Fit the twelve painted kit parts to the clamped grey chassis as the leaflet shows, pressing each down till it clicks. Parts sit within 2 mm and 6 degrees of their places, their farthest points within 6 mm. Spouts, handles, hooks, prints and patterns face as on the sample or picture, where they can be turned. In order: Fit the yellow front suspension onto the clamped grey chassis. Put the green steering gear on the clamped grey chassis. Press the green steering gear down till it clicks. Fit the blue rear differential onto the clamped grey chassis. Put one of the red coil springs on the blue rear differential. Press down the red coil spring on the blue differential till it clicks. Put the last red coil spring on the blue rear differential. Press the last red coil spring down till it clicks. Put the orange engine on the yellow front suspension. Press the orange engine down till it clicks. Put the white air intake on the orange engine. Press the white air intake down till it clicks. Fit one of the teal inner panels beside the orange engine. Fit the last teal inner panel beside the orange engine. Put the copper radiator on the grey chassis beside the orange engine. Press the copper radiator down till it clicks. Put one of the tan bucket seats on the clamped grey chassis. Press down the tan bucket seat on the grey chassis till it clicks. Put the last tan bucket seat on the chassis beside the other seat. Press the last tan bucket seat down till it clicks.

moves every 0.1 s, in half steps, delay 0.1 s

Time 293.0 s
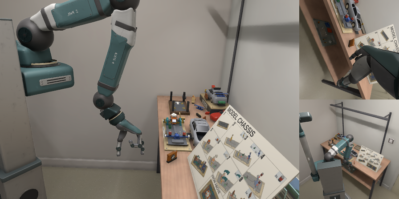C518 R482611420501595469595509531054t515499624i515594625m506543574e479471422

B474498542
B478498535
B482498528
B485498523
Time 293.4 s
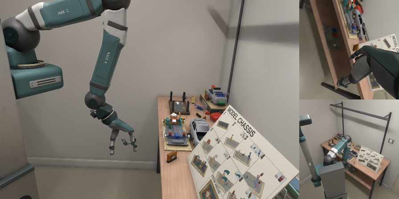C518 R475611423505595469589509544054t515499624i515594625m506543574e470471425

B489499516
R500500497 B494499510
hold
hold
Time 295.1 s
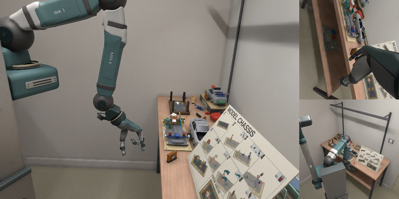C518 R489611425512594467586507551045t515505624i515588625m506543574e468471425

R617502514494488489500t500505500i500494500m500501500
R616504516494490489500t500497500i500504500m500500501
R613504516495490488500
R605504517495490488500t500495500m500500501
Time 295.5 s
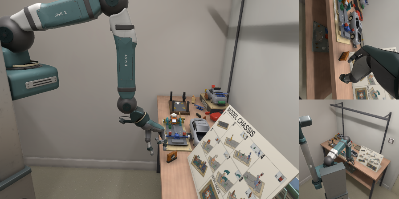C518 R515612428522591464581503558034t515513624i515580625m506544573e469475426

R577512511495492490500
R549520508497494495500
R522516506
hold
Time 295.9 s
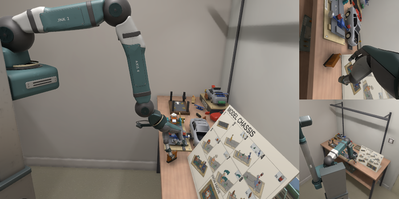C518 R533615430530587462578501563041t515508624i515585625m506544574e471483427

hold
hold
hold
hold
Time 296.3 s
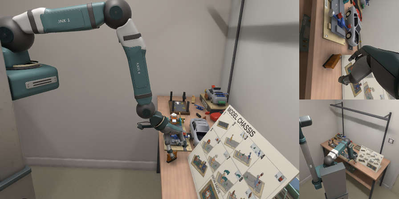C518 R533615431530587462578500563041t515508624i515585625m506544574e471483427

hold
R485500514500498500500
R472504529502494501500
R468516533
R474528527502496501500
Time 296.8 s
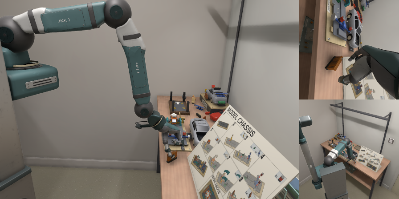C518 R529616435531588463576500564041t515508624i515585625m506544574e471483430

R486532517
R496528507
R499518502
hold
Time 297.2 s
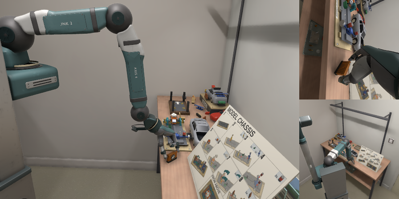C518 R527622437531588464575500566041t515508624i515585625m506544574e472487432

hold
R500500500
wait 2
Rt500506500i500495500
hold
Ri500495500
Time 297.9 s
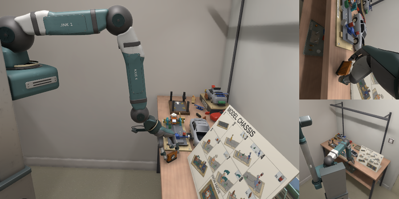C518 R526623437531588464576500566036t515512624i515582625m506544574e472488432

Rt500504500i500495500
Ri500495500
Rt500502500i500497500
Rt501509499i501491499m500500497
Rt501517498i501484498
Rt501518497i502482497m500500497
Rt501520497i502480497m500500497
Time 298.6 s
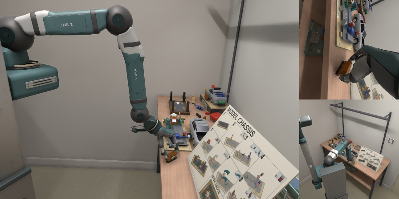C518 R526623437531588464576500566031t515514624i515578625m506544572e472488432

Rm500500497
Rm500500497
Rm500500497
R500492500
R500476500m500500497
